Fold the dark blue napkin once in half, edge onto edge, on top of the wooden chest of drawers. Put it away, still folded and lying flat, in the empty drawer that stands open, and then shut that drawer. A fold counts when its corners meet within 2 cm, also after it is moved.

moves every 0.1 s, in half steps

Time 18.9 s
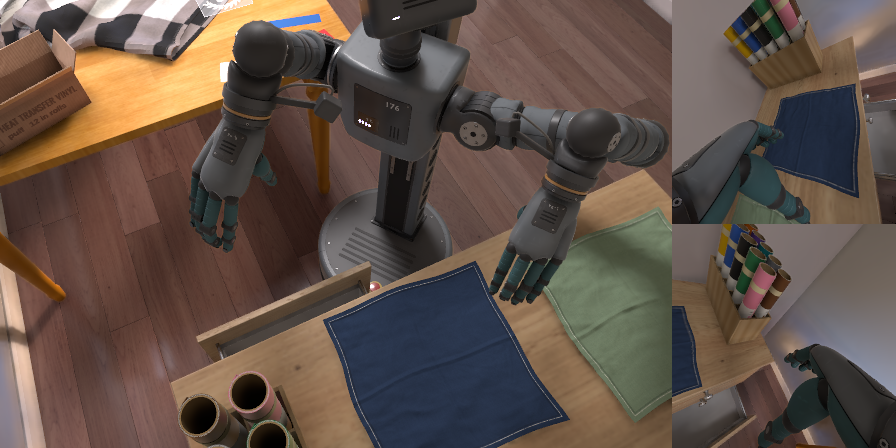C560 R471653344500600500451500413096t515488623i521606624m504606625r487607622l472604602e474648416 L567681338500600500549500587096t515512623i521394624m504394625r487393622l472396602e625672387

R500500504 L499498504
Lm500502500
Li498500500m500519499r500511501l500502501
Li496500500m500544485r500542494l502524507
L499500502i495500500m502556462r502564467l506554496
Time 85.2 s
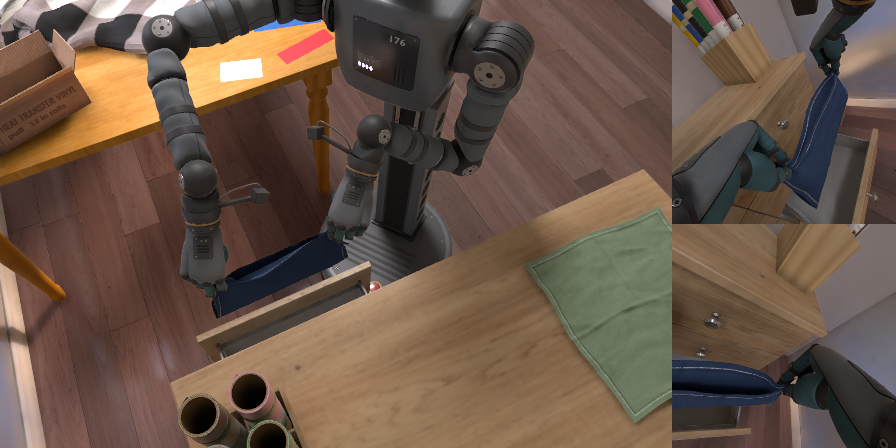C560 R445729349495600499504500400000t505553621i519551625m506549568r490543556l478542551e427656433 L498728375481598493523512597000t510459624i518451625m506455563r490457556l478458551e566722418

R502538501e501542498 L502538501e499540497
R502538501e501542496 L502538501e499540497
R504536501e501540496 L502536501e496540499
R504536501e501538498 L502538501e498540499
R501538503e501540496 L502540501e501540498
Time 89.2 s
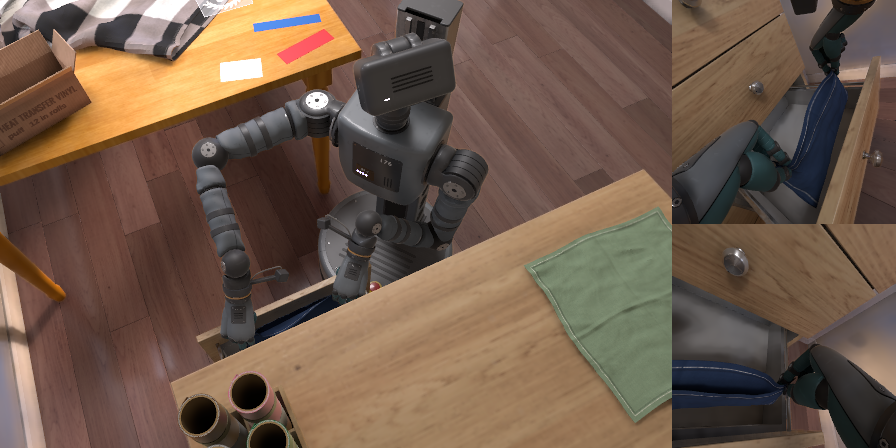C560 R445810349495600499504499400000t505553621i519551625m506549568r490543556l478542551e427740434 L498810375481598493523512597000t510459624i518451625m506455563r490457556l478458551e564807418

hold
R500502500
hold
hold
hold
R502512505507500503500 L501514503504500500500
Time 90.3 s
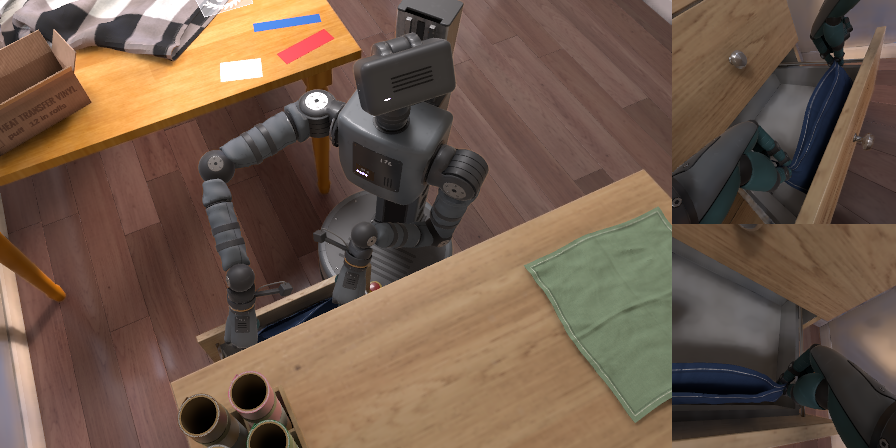C560 R445821352491598516501516401000t505553621i519551625m506549568r490543556l478542551e431743426 L498821377484598508519496598000t510459624i518451625m506455563r490457556l478458551e564807419

R515546484500502500500 L514546480508482486500e494500478
R518542471489498496500 L519544469500480485500
R520540465484498498500 L519540462495480485500
R524540462484500502500 L519540462494480489500
R523540464486500503500 L521540463493480491500
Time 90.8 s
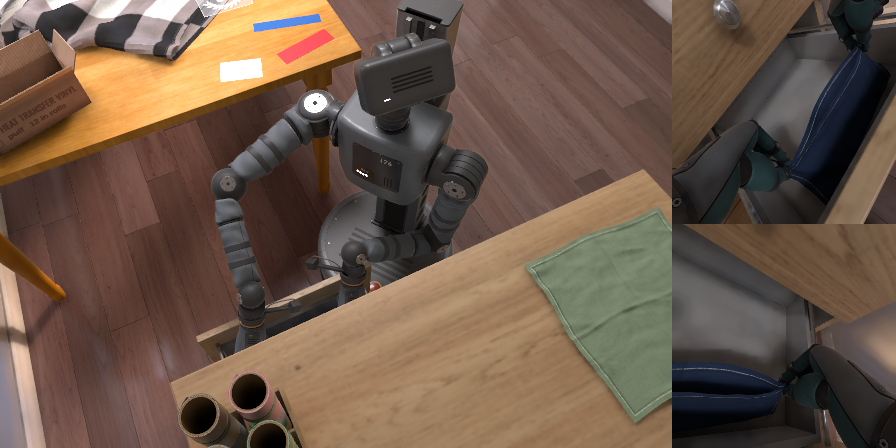C560 R450834344492599511499511401000t505553621i519551625m506549568r490543556l478542551e438752420 L503834369496600509498491600000t510459624i518450625m506455563r490457556l478458551e563807416

R523540464488500504500 L522542461490482492500
R521540463488500504500 L519542462490484494500e507500481
R520542465488500504500 L520542465491486496500e517498468
R520542467487500506500 L520540467490486498500e521498463
R519540469487500506500 L519540469491488501500e518496466
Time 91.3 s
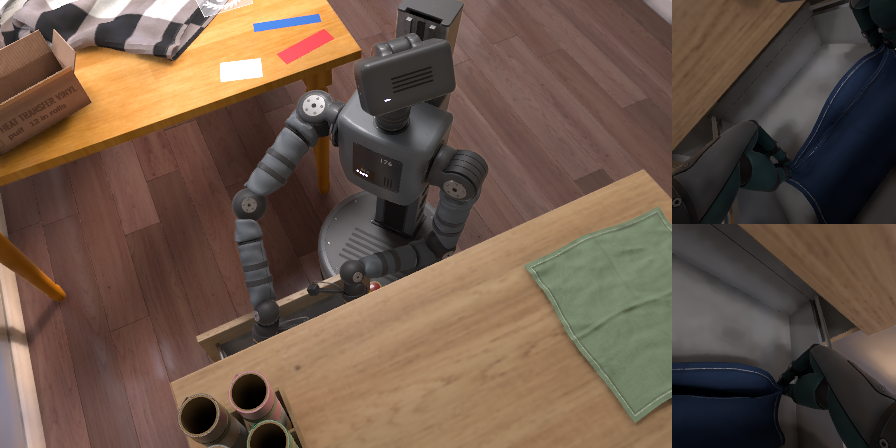C560 R455846333488599500500500400000t505553621i519551625m506549568r490543556l478542551e449763413 L508846358501600500483500598000t510459624i518451625m506455563r490457556l478458551e566807410

R517536472489500506500 L515538472493490502500e517496468
R515534478491500507500 L511534477493494502500e514494471
R510528485492500503500 L511528483495496502500e509496482
R506518490495500502500 L509520488
R504508495
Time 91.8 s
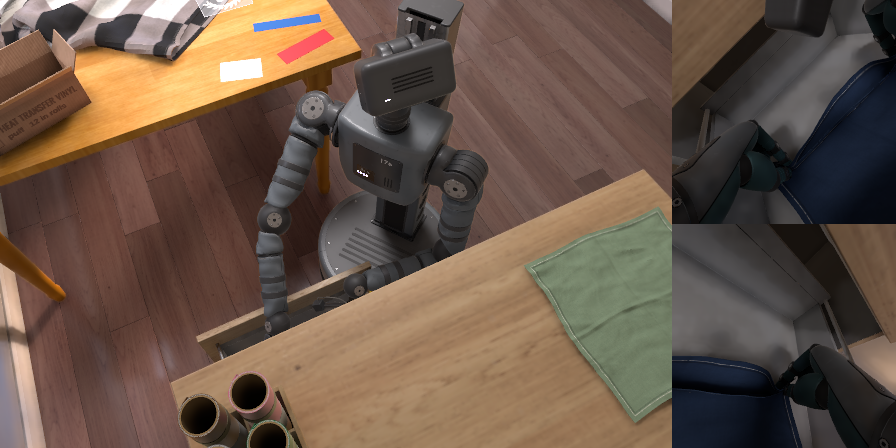C560 R458855327484598492500492400000t505553621i519551625m506549568r490543556l478542551e462772410 L512855352499600495477505597000t510459624i518451625m506455563r490457556l478458551e570806404

L501500498498500499500
hold
R500498504 L499500502
hold
hold
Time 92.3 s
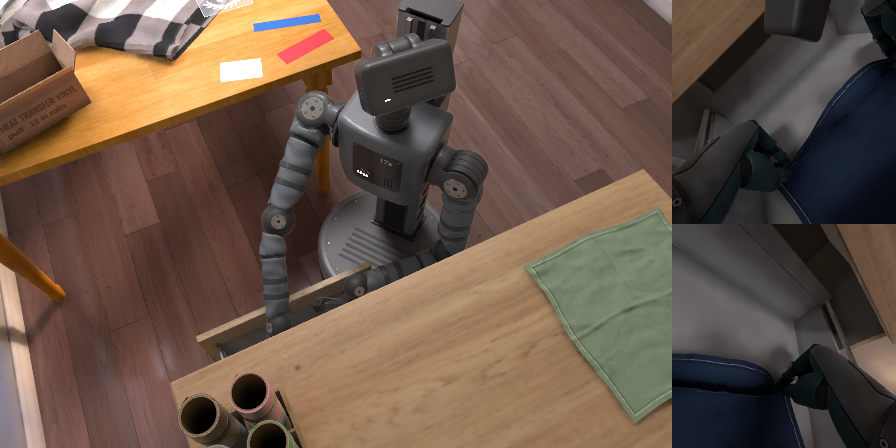C560 R458855326484598492500492400000t505553621i519551625m506549568r490543556l478542551e463772410 L512855352500600494477506597000t510459624i518451625m506455563r490457556l478458551e570806404

hold
hold
hold
R500496504
hold
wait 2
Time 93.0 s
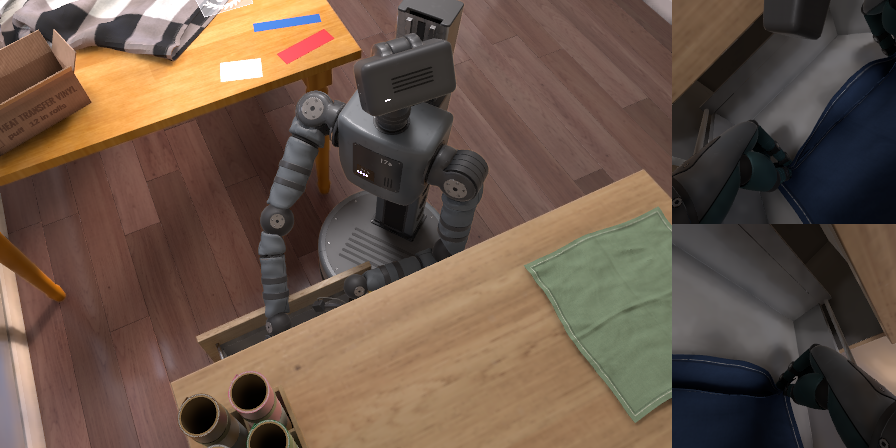C560 R458855327484598492500492400000t505553621i519551625m506549568r490543556l478542551e463772410 L512855352500600494477505597000t510459624i518451625m506455563r490457556l478458551e570806404

R501498503497500501500t511508498i500490495r500500501l500499501 L501498498498498499500t506484495i501514494m500500501r500501501
R502498501496502500500t509491503i498504500m500497502r500498503l501498502 L501498496t505500498i499498499m500501505r500502503l501501503
R503498499494502500500t507472504i496520501m500495505r500497506l501499504 L501500496498498499500t504518500i496478501m500501509r500501505l501502507
R503498497t507468503i496526501m500497504r500498508l500498505 L501500496496500500500t503524500i495473500m500499508r500502506l500502505
R503498497496500499500t512468502i496530501m500498503r500499507l500499504 L501498496496500500500t503524500i496474499m500500506r500501504
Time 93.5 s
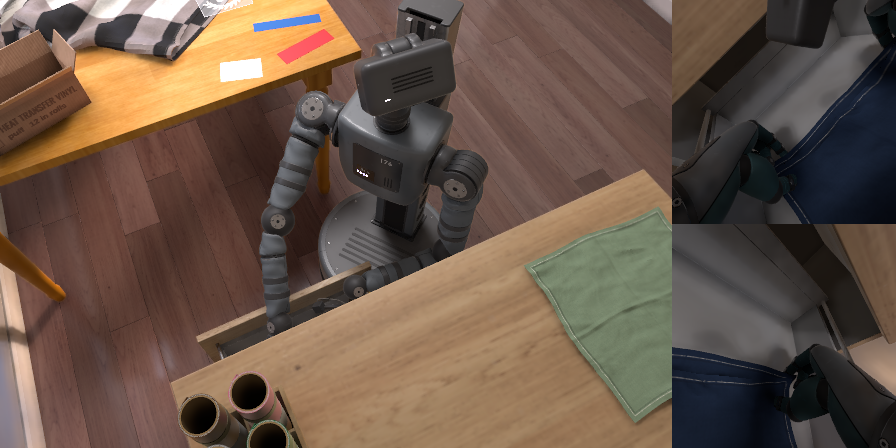C560 R459855325484598489499488401015t512528625i516571626m506545572r490540563l478540556e463773410 L512855351500600492476508597019t514477624i516430626m506455571r490459562l478460557e569806404

R503496497496500500500t505481499i499514500m500499502 L504498495496500499500t501512500i499488499m500500502r500500502l500500502
R501496498496500500500t503492500i500503500l500500502 L504498495494500498500m500501503r500500502
R503498497496500500500t500498500 L502498494
R503496497496500500500m500500501l500500502 L502498494496500499500r500500502l500500501
R503494499496500500500 L502496494496500500500r500500502
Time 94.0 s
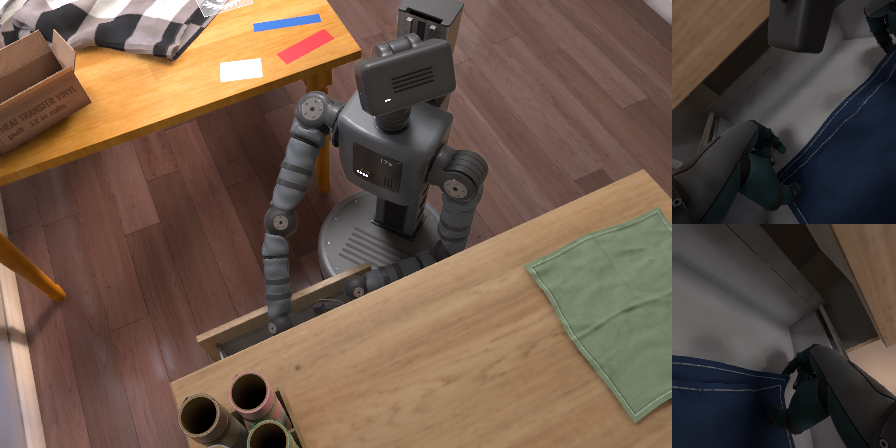C560 R459854323484597485499484401029t515516624i515578625m506544574r490540566l478539559e465774410 L513855349501599488476512596030t515484624i515422625m506456575r490459564l478460559e569805404

R501494498496500500500 L503496497496500500500
R501494498496500500500 L503494497496500499500r500501501l501501501
R501492496496500500500 L501492496496500499500
R501490498496500500500 L502492494496500499500
R502486501 L501488496
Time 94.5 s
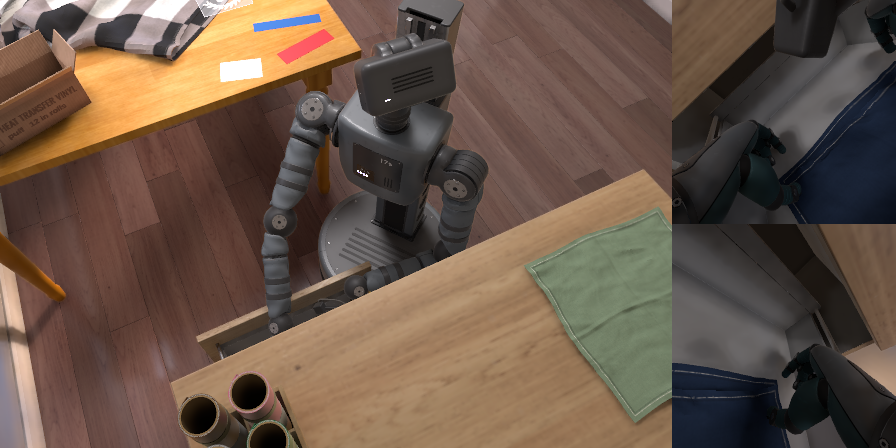C560 R459853322484597481499481402029t515516624i515578625m506544574r490540566l478539559e464774410 L513853348502599485476515596030t515484624i515422625m506456575r490460566l479461560e570805403

R501484503 L501486498
R501488503 L502490501
hold
hold
hold
R498484510503500497500t500505500i500495500 L496486509502500501500
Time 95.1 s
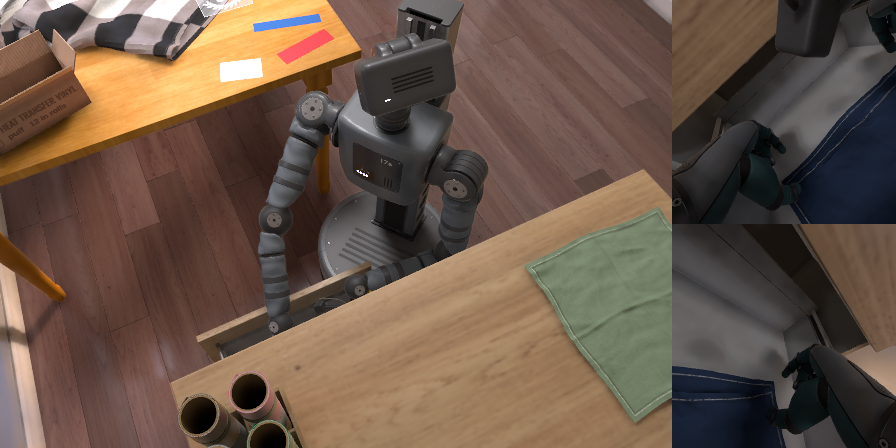C560 R459851322484597481499481402029t515516624i515578625m506544574r490540566l478539559e462773411 L514851347502599485476515596030t515484624i515422625m506456575r490460566l479461560e570805403

R495468519507502494500 L491470518504500501500
R484450530510506491500i500495500 L486454531504502506500
R477438542511510487500t500504500i500495500 L482442540503504510500
R470430548512512485500 L479434541500504511500e497502507
R468428548515512484500t500504499i500495499m500500499l501500500 L480432539499504513500e494502504
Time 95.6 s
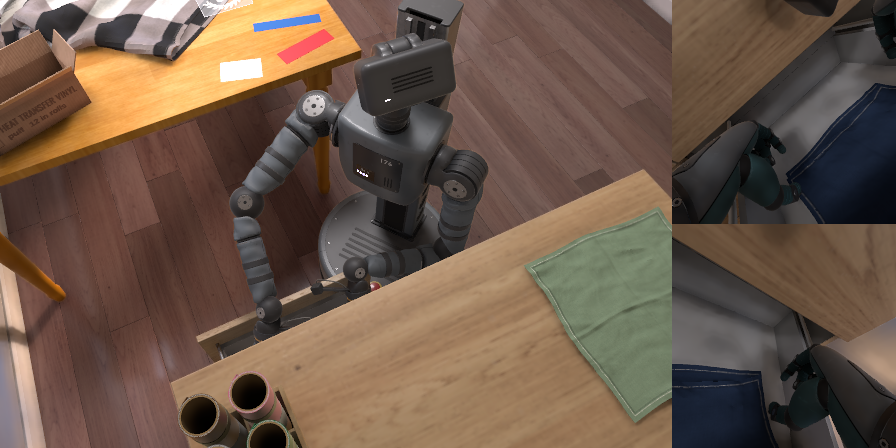C560 R454837331492599490491490401020t516523624i515570625m506544574r490540566l478539559e444761417 L509838356495599487478512597030t515484624i515422625m506456575r490460566l479461560e570806406

R471426547513514484500t500501500i500499500m500499500l501500501 L483432532497504512500e493502506
R474422545509516482500t500503499i500496499l501500500 L487434527494504510500e491500505
R472422543508516484500t500508498i501491498m500500498r500501498l500500498 L489434522491504512500e491500501
R472424543508514486500t500501500i500499500m500501500r499500500l500499500 L492434516491504512500e491500496
R471434551507516488500t500505499i501495499m500501499r500500499l500500499 L496438511491502512500e491500494
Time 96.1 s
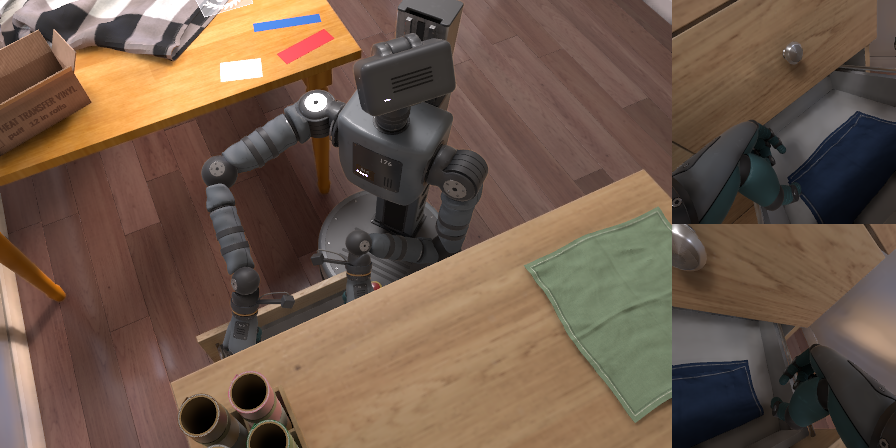C560 R447817343506600499477501403009t516529623i516563624m506543573r490540565l479539558e430746428 L505820362484597482480515597030t515484624i515422625m506456575r490460566l479461560e568806407

R468446558508518490500t499495502i499506502m500500502r500500501l500500501 L499442508491500512500
R467462569507518492500m500500501r500500501l500500501 L500448504491500512500
R464474576507518492500i499505501 L501454503489500511500
R462490580507520494500 L503462503490500509500
R465504579504520495500 L504470501493502506500
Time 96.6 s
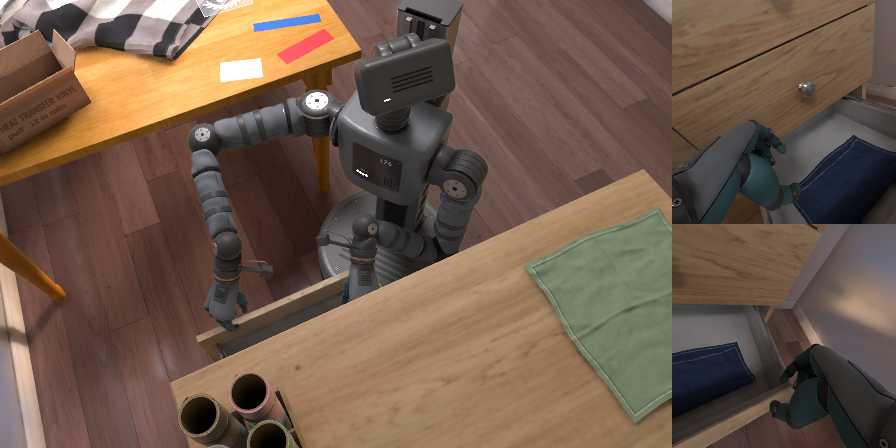C560 R437808362514599503460509409017t515524625i515569626m506544574r490540566l479539560e422740446 L505806364474593473478521595030t515484624i515422625m506456575r490460566l479461560e566806406

R472524566501520496500 L502476501496502505500
R479544552500518496500 L502482501498500506500
R488566532497516497500 L502490501499500504500
R494580515495516496500 L503494499
R500570506495512496500 L503496499499500502500
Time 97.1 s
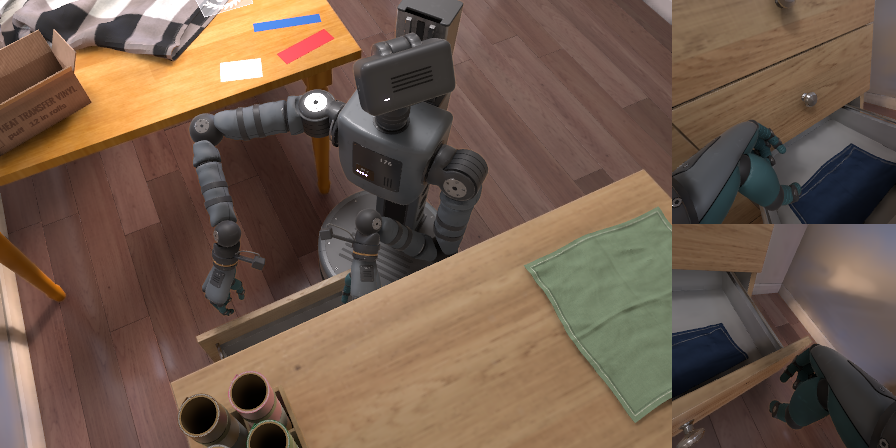C560 R432822374519598499445509417017t515524625i515569625m506544574r490540566l479539560e421747456 L505801364471591471479523595030t515484624i515422625m506456575r490460566l479461560e566806405

R500548504496508499500
R501524503 L502498501
hold
hold
R502498501
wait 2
R503500499
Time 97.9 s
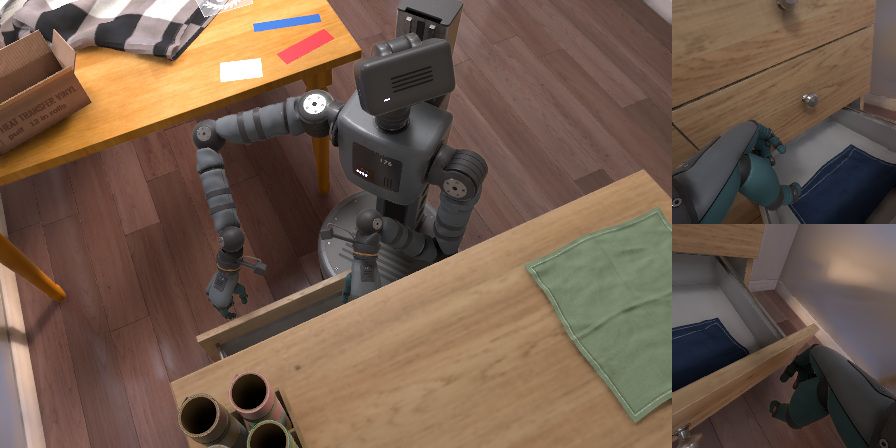C560 R432829375519598497442509419017t515524625i515569625m506544574r490540566l479539560e421750456 L505801363470591471478523595030t515484624i515422625m506456575r490460566l479461560e566806405

hold
R501498498
hold
hold
hold
R507500494496500499500
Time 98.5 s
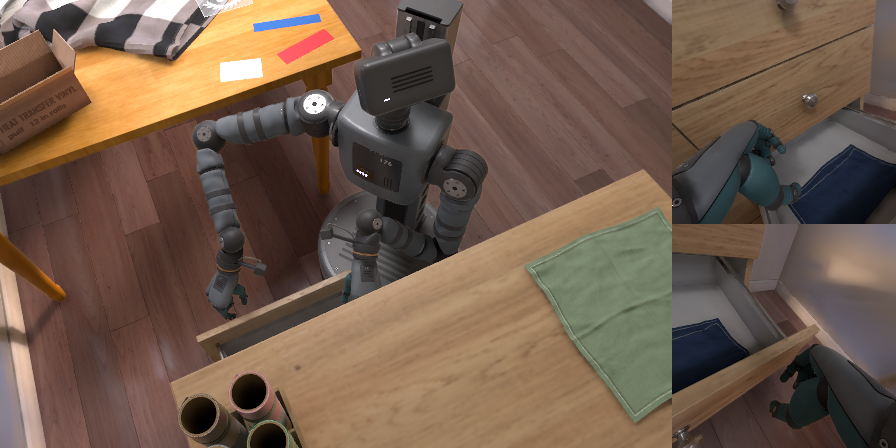C560 R432829374519598497443509419017t515524625i515569625m506544574r490540566l479539560e421750455 L505801363470591471478523595030t515484624i515422625m506456575r490460566l479461560e566806405

R511500483491502496500
R517500472487502495500
R521500463484502492500
R524498456478502489500
R536498441474500490500i500504501
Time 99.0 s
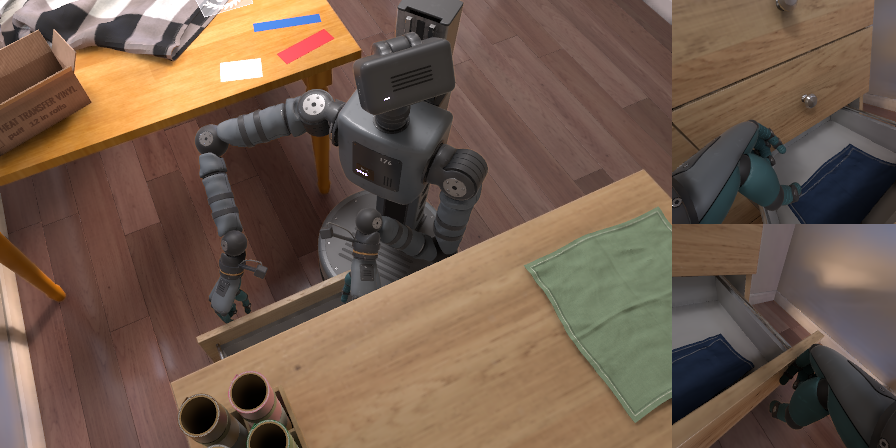C560 R435829368525595483440501420015t515524625i515564625m506544574r490540566l479539560e422754454 L504801364470591471479523595030t515484624i515422625m506456575r490460566l479461560e566806405

R546496426474496490500i500507501
R553494420473492487500i500510501
R556492417473492487500i500510501 L502500501
R556492419473492487500i500511501
R556490419470492488500i500511502e539564466
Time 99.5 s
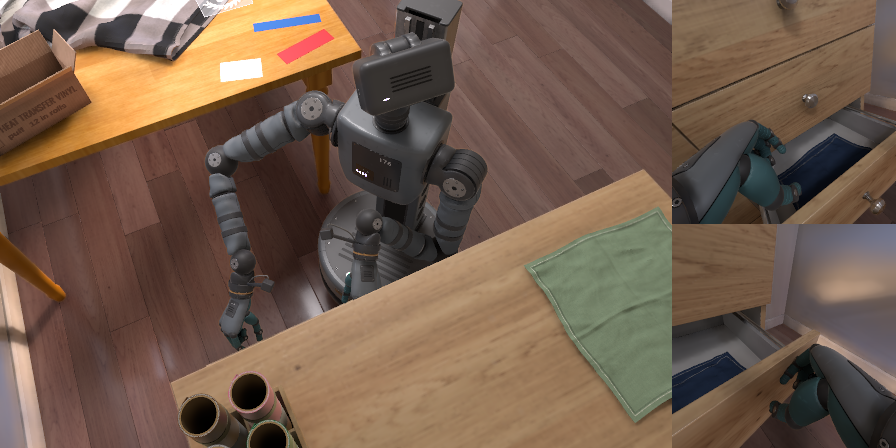C560 R444830349534586463440490421016t515524625i515566624m506544574r490540566l479539560e428766446 L505801363470591471478523595030t515484624i515422625m506456575r490460566l479461560e566806405

R555488421468490488500i500511502e550574470
R554486422468488488500e557570471
R552488428469490490500i500511501e559560465
R546488437477492493500i501511501e550538460
R543486446484492496500e538518457
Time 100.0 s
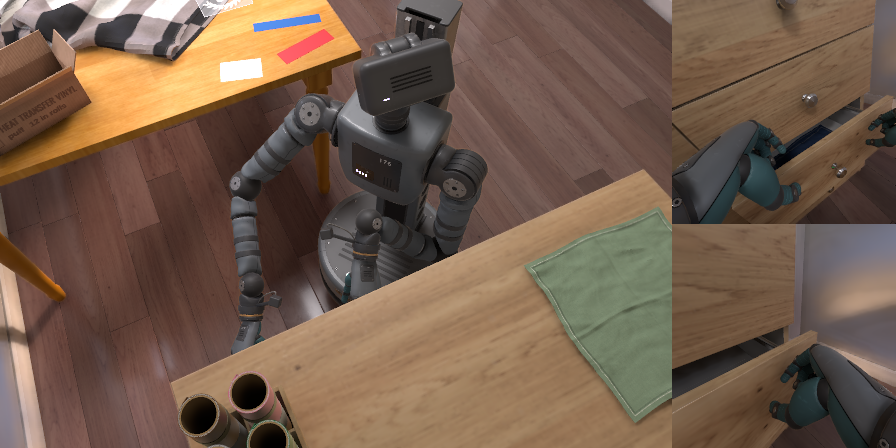C560 R453831333543574448442478421017t515524625i515568625m507544574r490540566l479539560e441782439 L505801363470591471478523595030t515484624i515422625m506456575r490460566l479461560e566806405

R538484453488492497500e531508459
R535484456488492497500e529502460
R532484461488492497500e523498464
R530482469e518496471
R526482478i502510502
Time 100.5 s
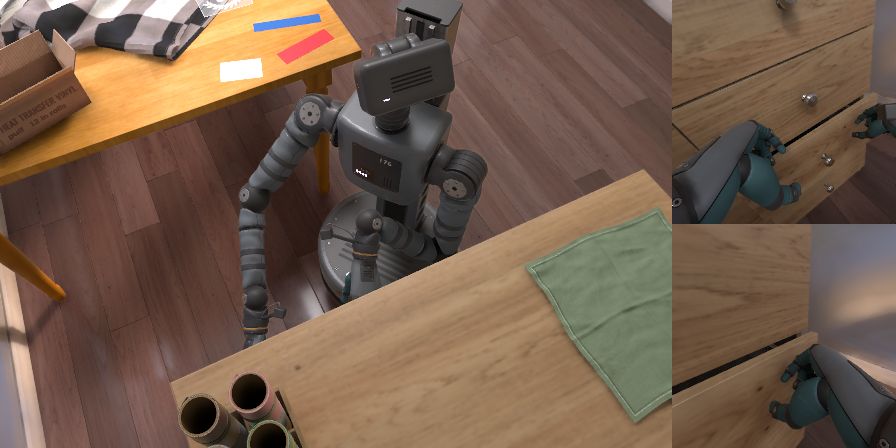C560 R457831324546570445444474421018t515524625i515569625m507544574r490540566l479539560e446783432 L505801363470591471478523595030t515484624i515422625m506456575r490460566l479461560e566806405

hold
hold
hold
Ri502511502
R521484485
R525484480
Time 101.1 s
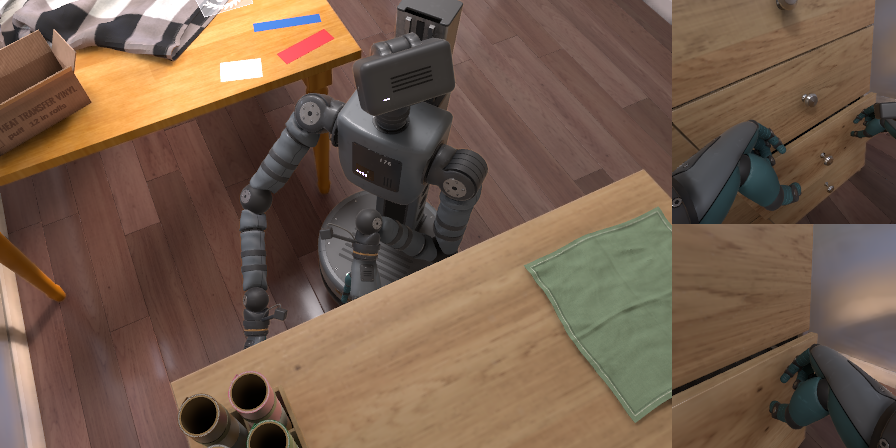C560 R458831323545570445444474421017t515524625i515568625m507544574r490540566l479539560e447783432 L504801364470591471478523595030t515484624i515422625m506456575r490460566l479461560e566806405

R526484478494494498500
R526484478i503512502
R524484477i503511502
R526484478494496498500
R525484480
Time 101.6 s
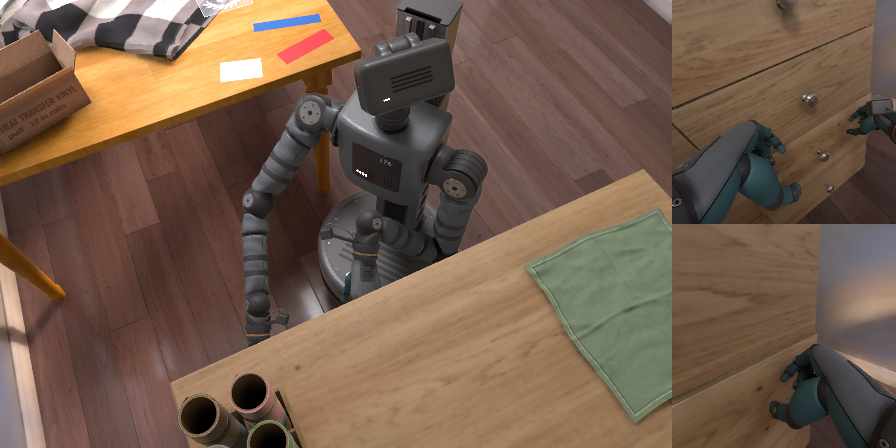C560 R460831320546569445444474421018t515524625i515570626m507544574r490540566l479539560e449782428 L505801363470591471478523595030t515484624i515422625m506456575r490460566l479461560e566806405

R523484479
R523484479
R525484480
R524484484
Ri502514502
hold
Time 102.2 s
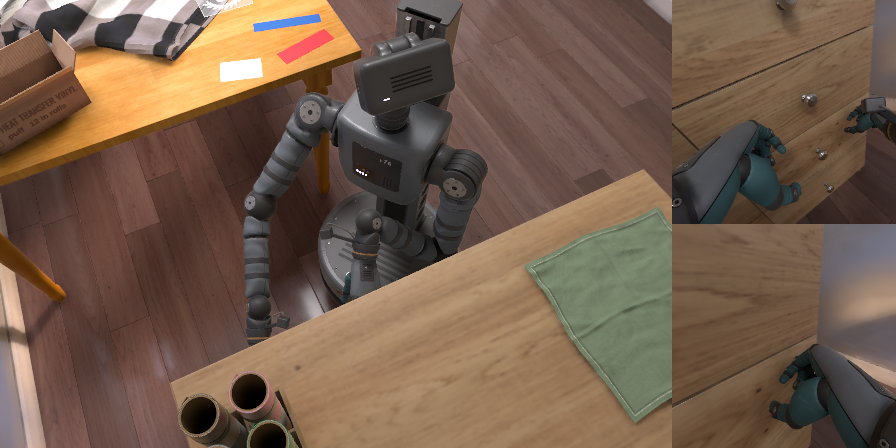C560 R460831318546569444444474421016t515524625i515566625m507544574r490540566l479539560e450781426 L504801364470591471478523595030t515484624i515422625m506456575r490460566l479461560e566806405

hold
R519482501498496499500t500497500i502520501
R512480518502496501500t500492500i503527500
R501478537506498502500i503526499e474510544
R487480555509500504500i503520498
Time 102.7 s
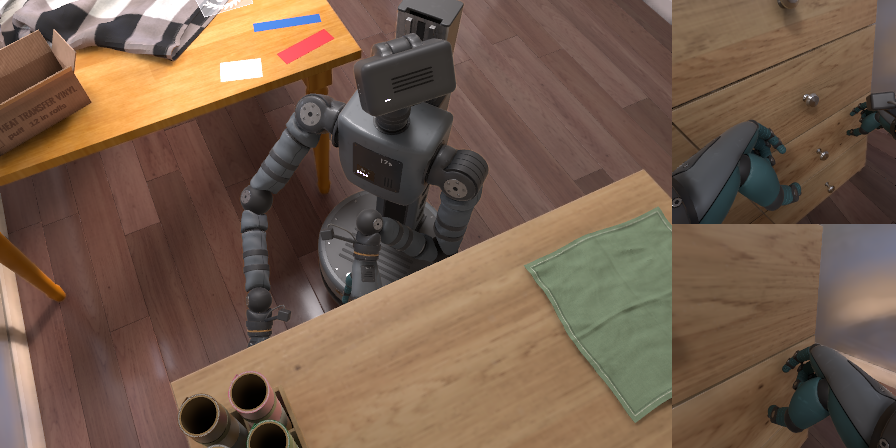C560 R460828322546571446445475420032t515518625i517587626m506544574r490540566l479539560e447783431 L505801363470591471478523595030t515484624i515422625m506456575r490460566l479461560e566806405

R476486566513502505500i500504499
R472488564513504505500i497488500
R479490552511502504500i497485501
R487492538507500503500i498488500
R496496520504500501500i499494500
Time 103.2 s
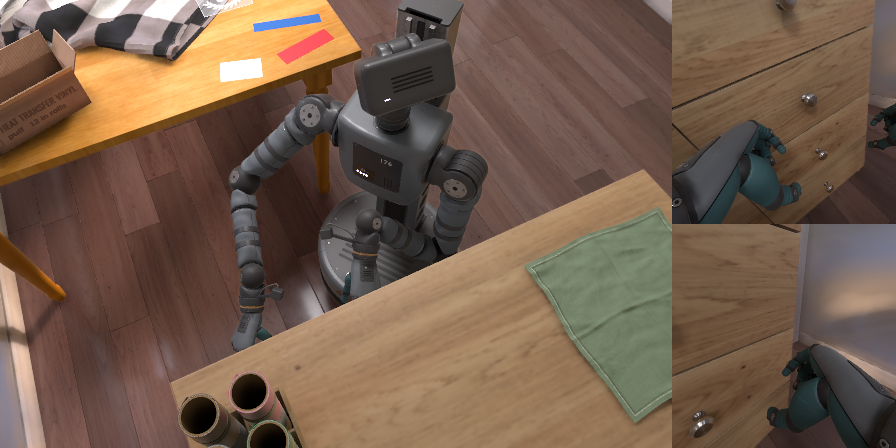C560 R454825338541578453443482420031t515516625i515579625m506544574r490540566l479539560e438782445 L504801364470591471478523595030t515484624i515422625m506456575r490460566l479461560e566806405

hold
R503498497i500499500
hold
hold
hold
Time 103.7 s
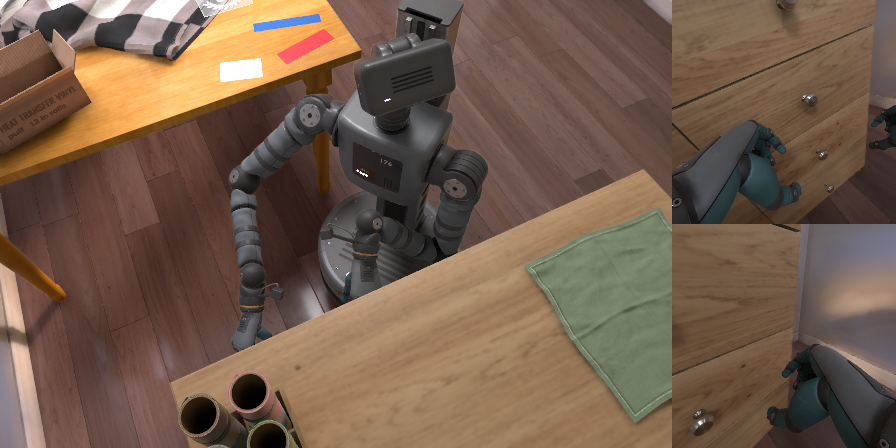C560 R454825338541578453443482420030t515516625i515578625m506544574r490540566l479539560e438782445 L505801363470591471478523595030t515484624i515422625m506456575r490460566l479461560e566806405

hold
hold
hold
hold
hold
